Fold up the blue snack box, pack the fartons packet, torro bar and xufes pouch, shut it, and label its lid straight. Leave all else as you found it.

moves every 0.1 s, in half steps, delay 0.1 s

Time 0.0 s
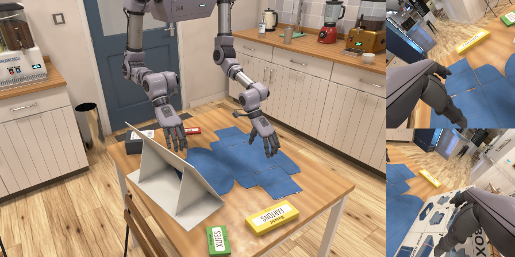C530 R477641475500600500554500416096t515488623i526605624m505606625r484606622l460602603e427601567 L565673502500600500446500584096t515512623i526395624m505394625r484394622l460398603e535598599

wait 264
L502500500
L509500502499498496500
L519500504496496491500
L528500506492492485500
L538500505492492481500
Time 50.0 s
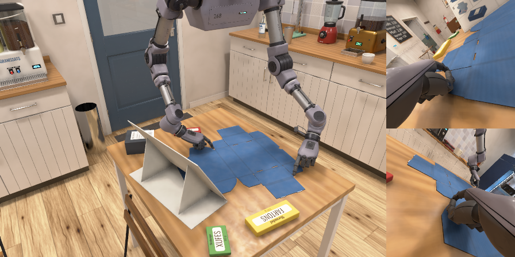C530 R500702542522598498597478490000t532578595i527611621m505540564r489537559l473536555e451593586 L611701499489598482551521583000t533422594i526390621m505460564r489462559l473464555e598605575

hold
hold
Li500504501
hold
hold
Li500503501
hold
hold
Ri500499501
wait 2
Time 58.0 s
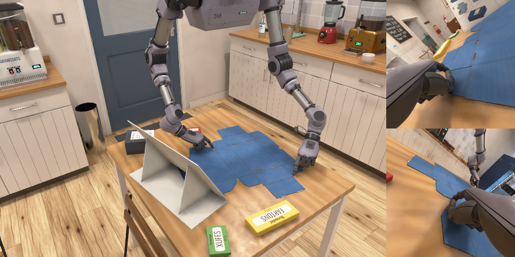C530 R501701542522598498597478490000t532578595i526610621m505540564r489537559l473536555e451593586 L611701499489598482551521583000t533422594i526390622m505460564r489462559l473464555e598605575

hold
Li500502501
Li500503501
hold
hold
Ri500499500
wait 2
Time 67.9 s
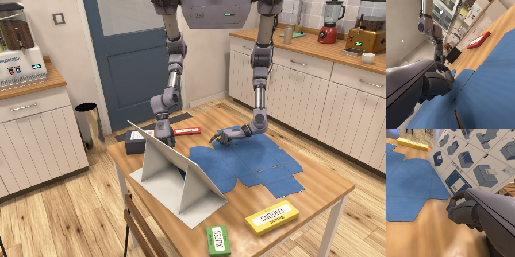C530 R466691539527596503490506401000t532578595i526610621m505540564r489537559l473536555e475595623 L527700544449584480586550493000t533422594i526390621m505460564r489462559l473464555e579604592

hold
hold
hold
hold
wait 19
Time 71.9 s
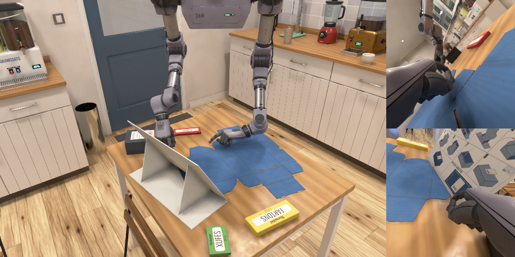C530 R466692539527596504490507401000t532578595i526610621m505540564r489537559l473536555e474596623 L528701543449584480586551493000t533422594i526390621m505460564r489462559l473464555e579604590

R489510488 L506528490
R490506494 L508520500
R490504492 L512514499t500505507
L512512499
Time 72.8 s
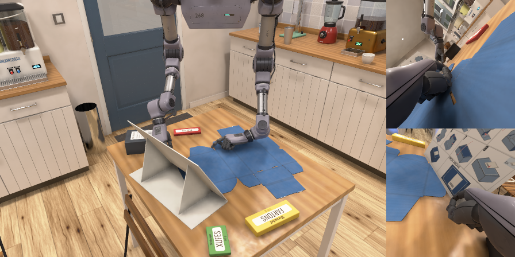C530 R463696536527596503490506401000t532578595i526610621m505540564r489537559l473536555e471598619 L530705540450584480586550495000t532414585i526390621m505460563r489462559l473464555e581606584

R504500499 Lt501515516
R506500499 Lt501516516
Lt501518517
L508512500496502501500t501519518
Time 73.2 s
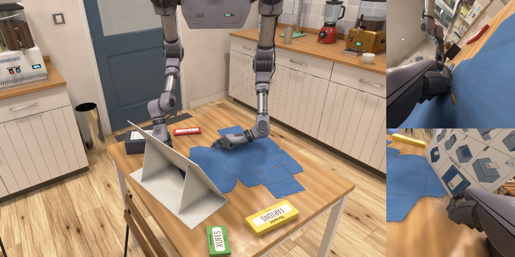C530 R463696536527596503490506401000t532578595i526610621m505540564r489537559l473536555e471598619 L530705540449584480586551495000t532414586i526390621m505460563r489462559l473464555e581606584

Lt501519518
Lt501520518
Lt501521519
hold
L511514502t501522520
R501500498 L515514503t500522521
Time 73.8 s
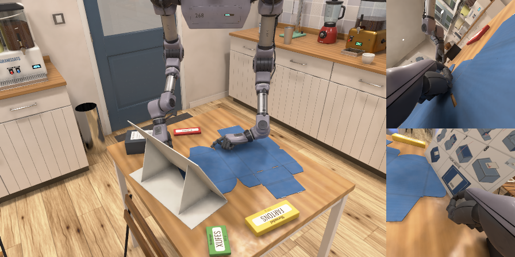C530 R463696536527596503490506401000t532578595i526610621m505540564r489537559l473536555e471598619 L530704540449584481586551494000t532416587i526390621m505460563r489462559l473464555e581606584

R500500498 L519514504t500523521
R500502498 L524516505t501523522
R500502498 L526516506
R499502496 L529516508t501524522
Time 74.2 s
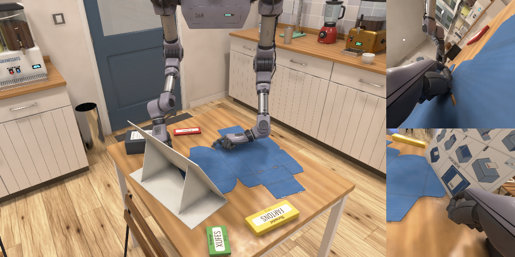C530 R462696536527596503490506401000t532578595i526609622m505540564r489537559l473536555e471598619 L530704540449583480586551495000t532417588i526390621m505460563r489462559l473464555e582606584

R499502496i500502499 L529516510
Ri500503499 Lt502525522
L516516508
Ri500505498
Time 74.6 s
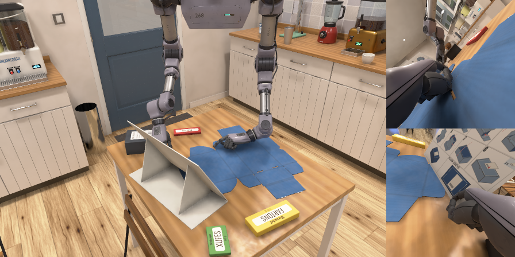C530 R462696535527596503491506401000t532578595i526608622m505540564r489537559l473536555e470598619 L533704540449583480586551495000t532417589i526390621m505460563r489462559l473464555e583606584

Lt503525521
L514514509498504499500
R502502500i501505498 L514492515507504488500
L514468523518504479500
L516466541523502474500t503521516
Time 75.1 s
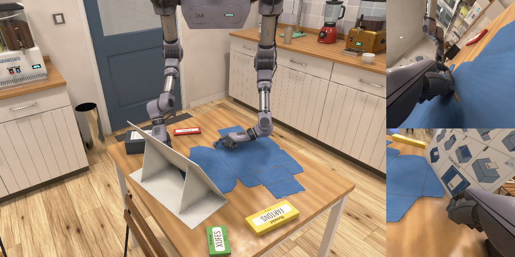C530 R462696535527596503490506401000t532578595i526609621m505540564r489537559l473536555e470598619 L534702542453587485588547496000t533426598i526390621m505460563r489462559l473464555e583605587

Ri500504499 L517474554527500473500
L519480561527498473500t499490492
L521484565529500473500t498483487
L521488565528500471500t498483486
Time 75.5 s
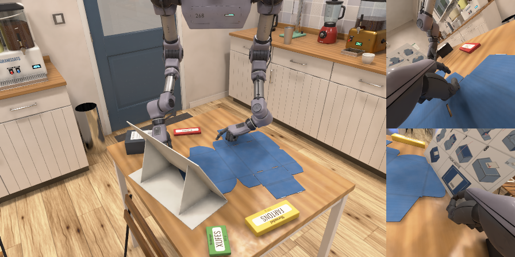C530 R462696535527596503490506401000t532578595i527613621m505540564r489537559l473536555e470599619 L538697554470595502595530504000t535436606i526390621m505460563r489462559l473464555e579600602

L519488561527500473500t499491493
L512492540518500481500t499495496
Ri500499500
L500500500
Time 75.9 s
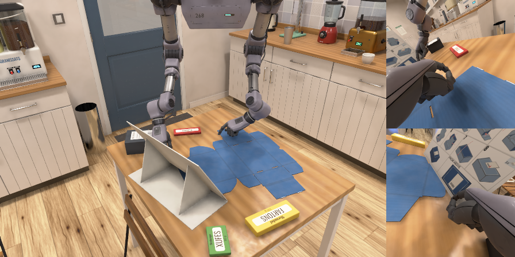C530 R462696536527596503490506401000t532578595i527613620m505540564r489537559l473536555e470598619 L542695565485597518599514507000t533423595i526390621m505460563r489462559l473464555e573595610

hold
Ri500499500
Ri500499501
Ri500499501
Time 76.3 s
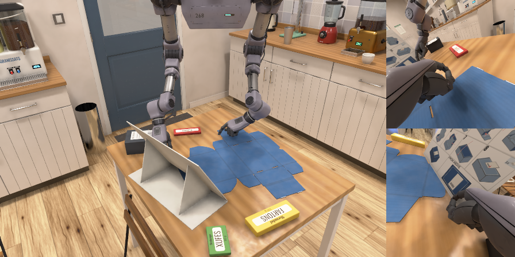C530 R462696535527596503490506401000t532578595i527611621m505540564r489537559l473536555e470598619 L542695565485597518599514507000t532422595i526390621m505460563r489462559l473464555e573595610

hold
Ri500499500
hold
hold
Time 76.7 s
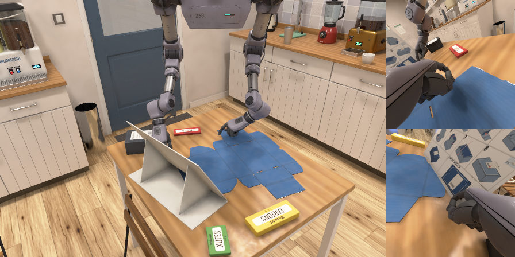C530 R462696535527596503490506401000t532578595i526610622m505540564r489537559l473536555e470598618 L542695564485597518599514507000t532422595i526390621m505460563r489462559l473464555e573595610

hold
hold
hold
hold
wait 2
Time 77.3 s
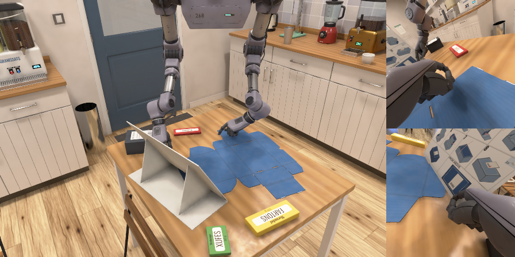C530 R462696535527596503490506401000t532578595i526610621m505540564r489537559l473536555e470598618 L542695564485597518599514507000t532422595i526390621m505460563r489462559l473464555e573595610

hold
hold
hold
hold
hold
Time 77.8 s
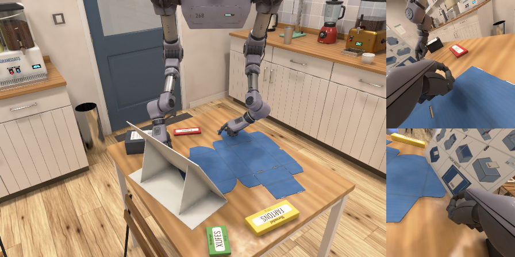C530 R462696535527596503490506401000t532578595i526610621m505540564r489537559l473536555e470598618 L542695564485597518599514507000t532422595i526390621m505460563r489462559l473464555e573595610

hold
hold
L500514500
L500526500
L502530501
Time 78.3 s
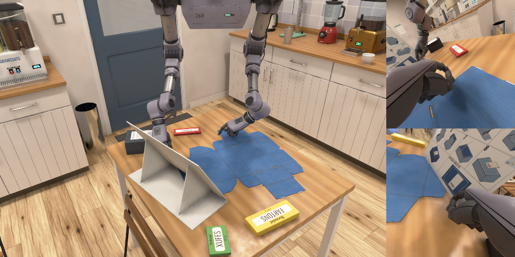C530 R462696535527596503490506401000t532578595i526610621m505540564r489537559l473536555e470598618 L542696565485597518599514507000t532422595i526390621m505460563r489462559l473464555e573595609

L504524501
L513514503
L519504504
L520502506
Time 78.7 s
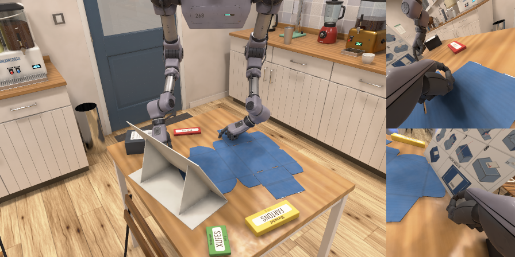C530 R462696535527596503490506401000t532578595i526610621m505540564r489537559l473536555e470598618 L543701565485597518599514507000t532422595i527388621m505460563r489462559l473464555e575597606

L516502507
L512500507i500503501
L514500507
L514502507i500505502
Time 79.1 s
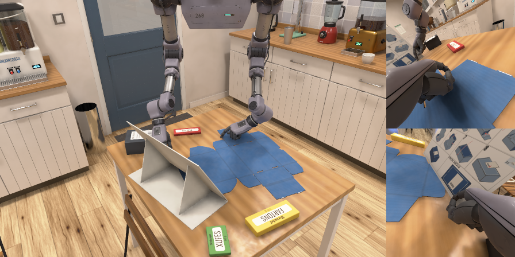C530 R462696535527596503490506401000t532578595i526610621m505540564r489537559l473536555e470599618 L546701566485597518599514507000t532422595i527387620m505460563r489462559l473464555e578597607

L514502507
hold
Li499508503
hold
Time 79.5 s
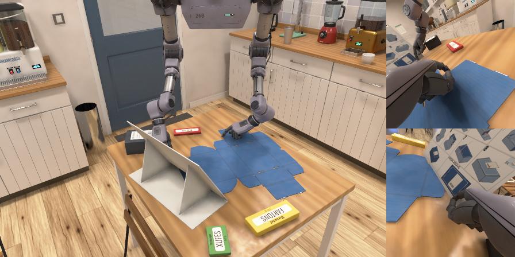C530 R462696535527596503490506401000t532578595i526609622m505540564r489537559l473536555e470598619 L548701567485597517599514507000t532422595i527386619m505460563r489462559l473464555e580596608

Ri500502499 Li499509504
L500502500i499510504
L491496488500504492500i499511504
L481492474501504485500i499510503
L485498473499502486500i499509503
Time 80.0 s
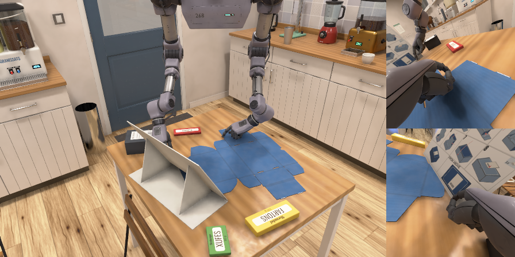C530 R462696536527596503490506401000t532578595i526610621m505540564r489537559l473536555e470598619 L547700565487598518599512506000t532422595i526390622m505460563r489462559l473464555e578596608

L498508484i499506502
L509512496i500504501
L512510497
Ri500500501 L512508499
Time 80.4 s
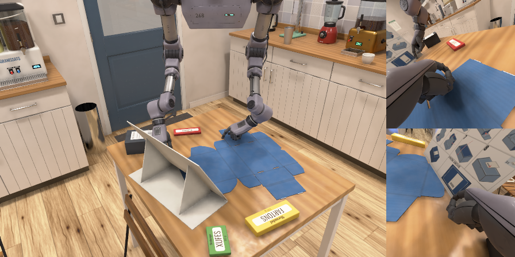C530 R462696536527596503490506401000t532578595i527611621m505540564r489537559l473536555e470598618 L547700563490598518599509505000t532422595i527389621m505460563r489462559l473464555e575597606

L515506501
L517504502
L517504504
Ri500499500 L518504506i499511504
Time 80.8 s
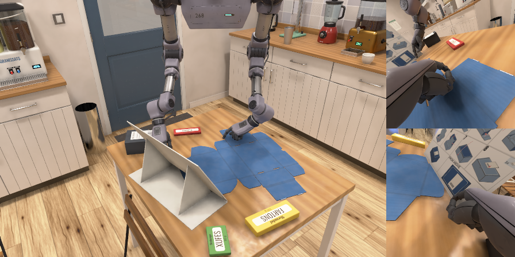C530 R462696535527596503490506401000t532578595i526610622m505540564r489537559l473536555e470598619 L549700563491598518599509506000t532422595i527387620m505460563r489462559l473464555e577597607

L518504506
L518504508i499512504
Ri500502499 L516504508i499513504
Li499513505
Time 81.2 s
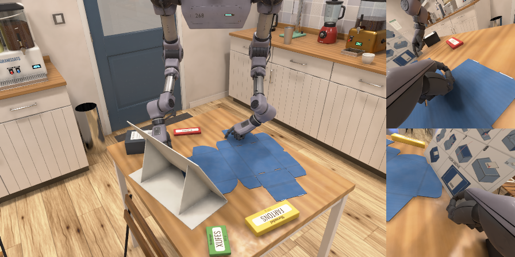C530 R462696535527596503490506401000t532578595i526608622m505540564r489537559l473536555e470598619 L552700564491598518599508506000t532422595i527387620m505460563r489462559l473464555e579596607

Ri500503498 Li499513505
Li499514505
Li499513504
hold
hold
Li499513504
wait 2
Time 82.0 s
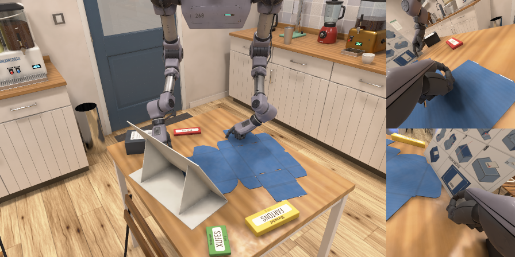C530 R462696535527596504490506401000t532578595i526609621m505540564r489537559l473536555e470598618 L552700564490598518599509506000t532422595i527389621m505460563r489462559l473464555e580596608

R500462500 L507464504
R500422500i500503500 L507422504
R501402504i500501500 L501396504i500504501
R500408502i500499501 L498398500i501493498
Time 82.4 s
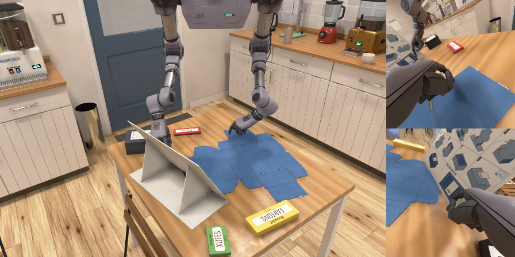C530 R462686535527596503490506401000t532578595i527612621m505540564r489537559l473536555e471596622 L554690565492598518600507506000t532422595i525401625m505460564r489462559l473464555e581593612

R500442500 L498434499i501491497
R502478500 L500474500i501491497
Ri500499500
hold
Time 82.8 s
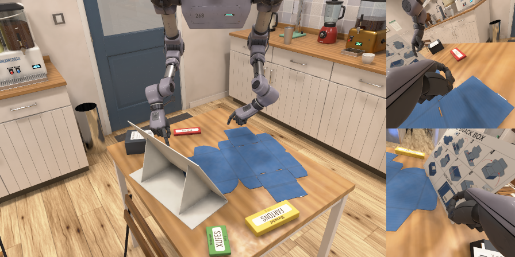C530 R462676535527596503490506401000t532578595i526611621m505540564r489537559l473536555e472593628 L553679565492598518600507506000t532422595i526391622m505460564r489462559l473464555e579588620

hold
hold
R498500500
R496502501
hold
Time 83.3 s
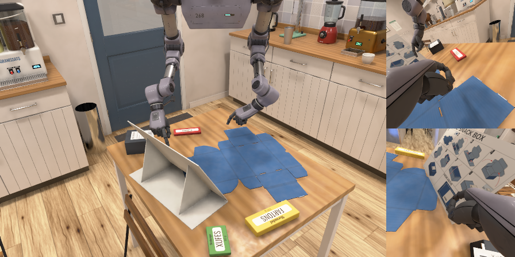C530 R462676535527596503490506401000t532578595i526610621m505540564r489537559l473536555e472593627 L553679565492598518600507506000t532422595i526390621m505460564r489462559l473464555e579588619

hold
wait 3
B499501501
B495509508
B488522520
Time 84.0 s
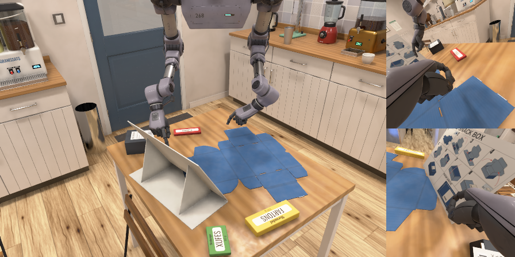C530 R462676535527596503490506401000t532578595i526610621m505540564r489537559l473536555e471593628 L553679565492598518600507506000t532422595i526390621m505460564r489462559l473464555e579588620

B480535532
B475542538
B475542537
R500500502 B481532529
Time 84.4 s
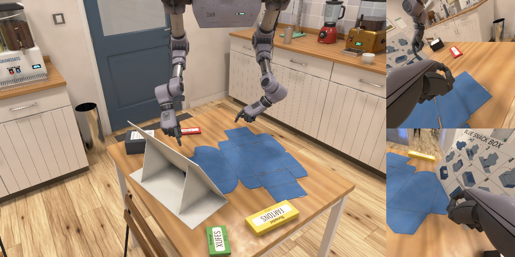C530 R478676536526596506498506400000t532578595i526610621m505540564r489537559l473536555e481593629 L568679573491598517599507513000t532422595i526390621m505460564r489462559l473464555e589588629

B490518516
hold
hold
hold
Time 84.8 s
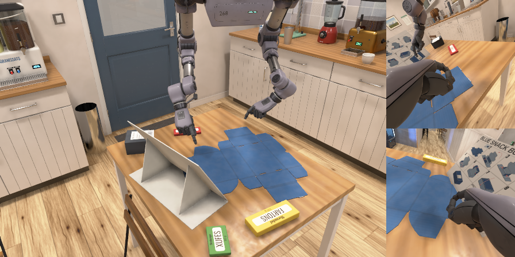C530 R491676538526596507503507400000t532578595i526610621m505540564r489537559l473536555e488593631 L578679579490598516598507519000t532422595i526390621m505460564r489462559l473464555e596588637

hold
hold
hold
hold
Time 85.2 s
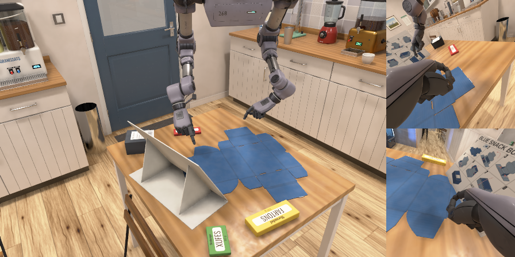C530 R490676538526596507503506400000t532578595i526610621m505540564r489537559l473536555e487593630 L577679579490598516598507519000t532422595i526390621m505460564r489462559l473464555e596588636

hold
R499502494499502502500 L500502492500498500500
R493508469492510508500 L498506457498492500500
R488514441485518516500 L499512416494484499500
R486518423480522521500 L497516390494478499500
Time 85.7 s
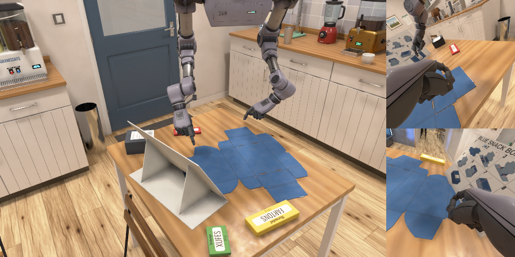C530 R489677536524597504500504400000t532578595i526610621m505540564r489537559l473536555e489594629 L577679576489598516598507521000t532422595i526390621m505460564r489462559l473464555e596589635

R488520423481522523500 L495518392494478499500
R493520436482520521500 L496516404494480501500
R497518445484518518500 L497512417494484501500
R502518456485516516500 L498510429494486499500
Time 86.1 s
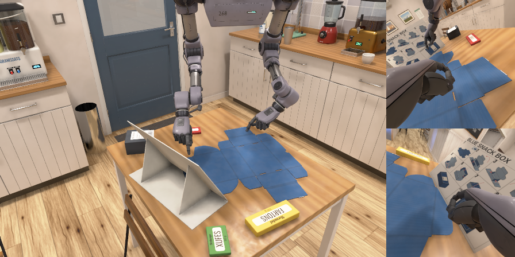C530 R486681520510599489485491402000t532578595i526610621m505540564r489537559l473536555e498599620 L576683554488599510593508535000t532422595i526390621m505460564r489462559l473464555e596597623

R511520460489510513500 L497510437496488499500
R521522466492506508500 L497510445496488499500
R526524469495506505500 L500508449496488499500
R526526469495506503500 L498508447496488501500
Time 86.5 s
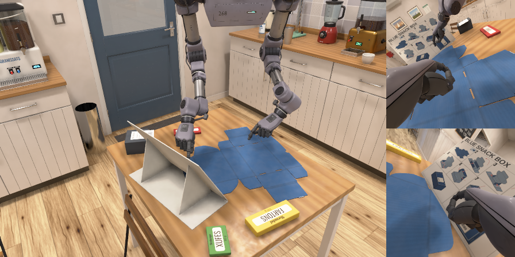C530 R488685512499598481479482404000t532578595i526610621m505540564r489537559l473536555e500602613 L576685540487599506590509543000t532422595i526390621m505460564r489462559l473464555e596601615

R532532470493504504500 L498508439496488501500
R546542471493504506500 L497512425496486499500
R547542474495504503500 L496512415494484499500
R529522483 L498514406494482499500
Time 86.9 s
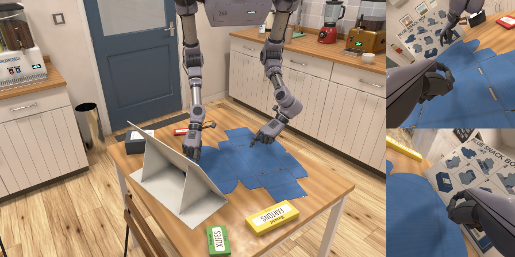C530 R495692506494597478476477406000t532578595i526610621m505540564r489537559l473536555e497605604 L575687527487599502586511551000t532422595i526390621m505460564r489462559l473464555e595604606

L497516398494480499500
R498500499500500500500 L494516395492478500500
L495516392492478500500
R500500500 L495516390492478500500
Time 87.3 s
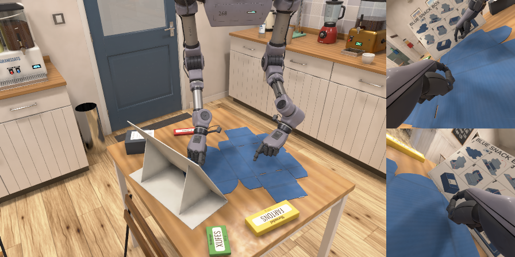C530 R499695503494597477475476406000t532578595i526610621m505540564r489537559l473536555e497606601 L575691507487599496578513561000t532422595i526390621m505460564r489462559l473464555e594608591

L494516388492478500500
L496516394494478499500
L496514406493480497500
L497508443
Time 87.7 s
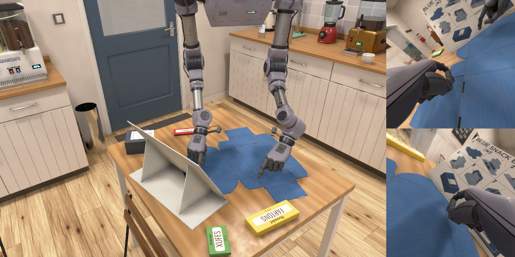C530 R499695503494597477475476406000t532578595i526610621m505540564r489537559l473536555e497606601 L574694484488599489567516572000t532422595i526390621m505460564r489462559l473464555e593608572

L498504482498496499500
hold
hold
hold
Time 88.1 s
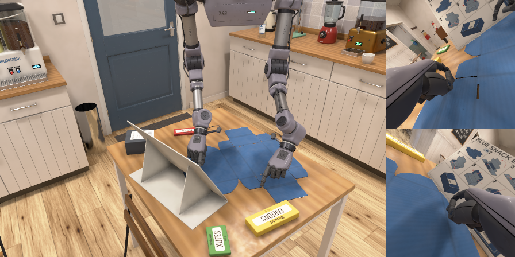C530 R499695503494597477475476406000t532578595i526610621m505540564r489537559l473536555e497606601 L574695476489599487563517575000t532422595i526390621m505460564r489462559l473464555e592607566

hold
hold
hold
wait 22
R497504497 L500514498
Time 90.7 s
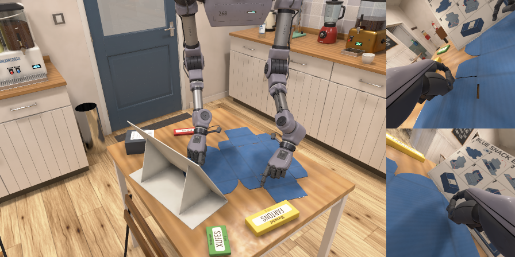C530 R499695503494597477475476406000t532578595i526610621m505540564r489537559l473536555e497606601 L574695476489598487564517575000t532422595i526390621m505460564r489462559l473464555e592607566

R492510492 L500526498
R489512488 L501532498
R489512490 L502528501
R490510492 L506518507
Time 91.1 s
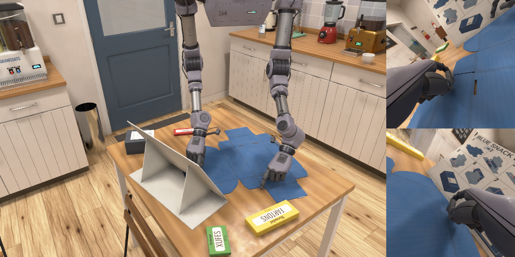C530 R497697502494597477475476406000t532578595i526610621m505540564r489537559l473536555e496607599 L574700476489598487564517575000t532422595i526390621m505460564r489462559l473464555e593606562

R489506490 L511508512
R492502494 L512506516
L514504515i500504502
L514504515i499505502
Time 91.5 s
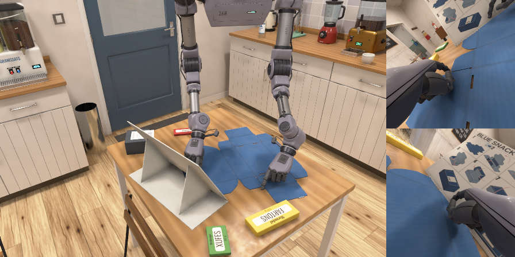C530 R496698500494597477475476406000t532578595i526610621m505540564r489537559l473536555e494607596 L575701478489598486563518575000t532422595i527386620m505460564r489462559l473464555e594606562

L513504513
Ri500501500 L513502513i499507503
L516502515i499508503
L516502515i499509503
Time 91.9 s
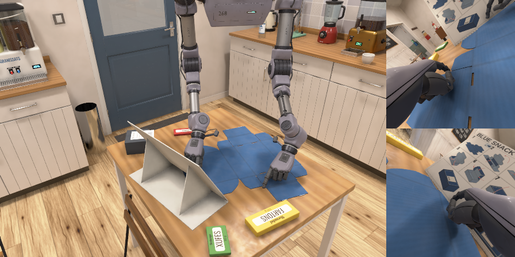C530 R496698500494597477475476406000t532578595i526610621m505540564r489537559l473536555e494607596 L577701480489598486564518575000t532422595i527385620m505460564r489462559l473464555e596607565

L515504513i499509503
L515504513i499510503
L516504515i499510503
L516504515i499510504
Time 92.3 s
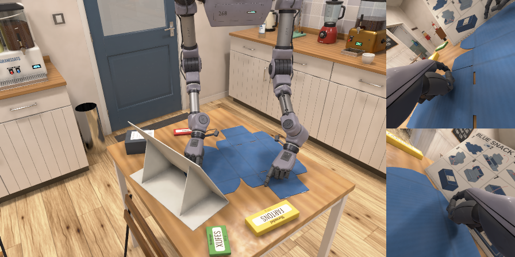C530 R496698500494597476475476406000t532578595i526610621m505540564r489537559l473536555e494607596 L580701482488598486564518575000t532422595i527387620m505460564r489462559l473464555e597607567

L515504513
L511504510i499510504
Li499512504
hold
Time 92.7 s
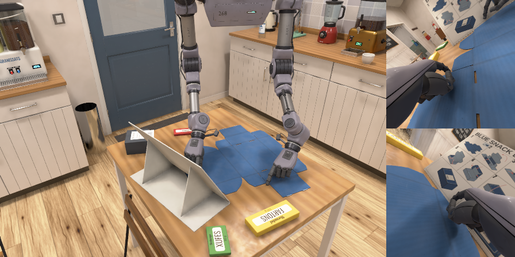C530 R496698500494597476475476406000t532578595i526610621m505540564r489537559l473536555e494607596 L582701483488598486564518575000t532422595i527388621m505460564r489462559l473464555e598608569

hold
Li499512503
hold
hold
L506506507
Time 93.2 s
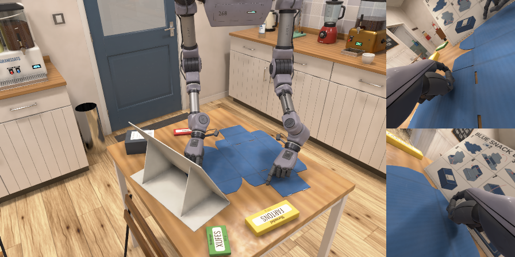C530 R496698500494597476475476406000t532578595i526610621m505540564r489537559l473536555e494607596 L581701483488598486563519575000t532422595i526390621m505460564r489462559l473464555e598608570

Li499511503
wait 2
Li499511504
Ri500500499
hold
